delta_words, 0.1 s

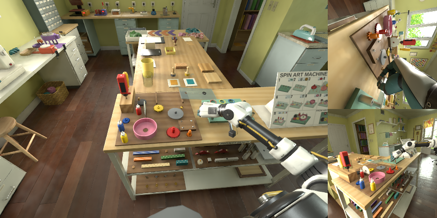R 217 558 557, 1 71 71, -100 -1 3, 4, tips 15 34 124, 16 60 125, 6 45 66, -10 42 59, -21 40 53. Base. Head -23 42. Camera 617, 0 69 73, 100 0 0

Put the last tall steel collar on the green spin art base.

R right 8 up 25 away 6 tipnear 2 cw 4 tipleft 4 close 4t501504499i500495499m500500500r500500501l500500501 B500500500
